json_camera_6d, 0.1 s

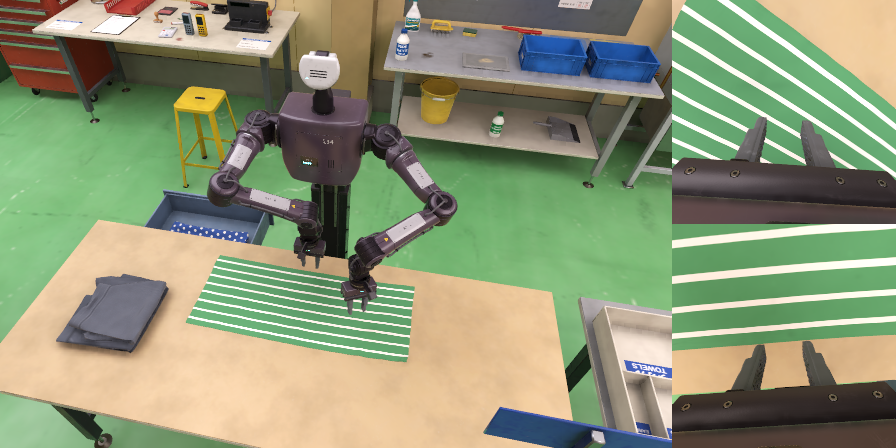R -97 152 1730, -1 69 72, -98 -15 12, 42. L 71 291 1556, -4 81 59, -95 16 -28, 39. Base. Camera 2217, 1 -70 -72
{"right": {"position": [-0.097, 0.152, 1.730], "rotation": [-0.192, 0.704, -0.684, -0.981, -0.146, 0.125], "gripper": 0.042}, "left": {"position": [0.071, 0.291, 1.556], "rotation": [0.320, 0.569, -0.757, -0.946, 0.157, -0.282], "gripper": 0.039}, "base": [0.000, 0.000, 0.000]}

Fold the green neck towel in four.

{"right": {"position": [-0.095, 0.155, 1.733], "rotation": [-0.192, 0.703, -0.685, -0.981, -0.145, 0.126], "gripper": 0.042}, "left": {"position": [0.034, 0.304, 1.549], "rotation": [0.236, 0.584, -0.777, -0.971, 0.102, -0.218], "gripper": 0.039}, "base": [0.000, 0.000, 0.000]}
